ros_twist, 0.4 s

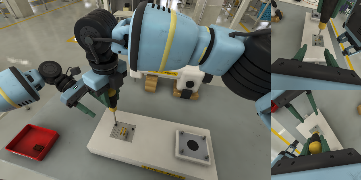R 418 109 225, 0 0 -100, 85 -53 0, 29. L 446 182 137, -27 -81 -52, -95 31 1, 59. Base. Head 6 45. Camera 162 8 528, 71 7 -70, 10 -99 0

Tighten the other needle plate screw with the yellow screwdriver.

right_twist: {linear: {x: -0.003, y: 0.002, z: 0.000}, angular: {x: 0.00, y: 0.01, z: -2.20}}
right_gripper: {position: 0.000}
left_twist: {linear: {x: 0.000, y: 0.000, z: 0.000}, angular: {x: 0.00, y: 0.00, z: 0.00}}
left_gripper: {position: 0.059}
cmd_vel: {linear: {x: 0.000, y: 0.000}, angular: {z: 0.000}}
head: {pan: 0.00, tilt: 0.00}
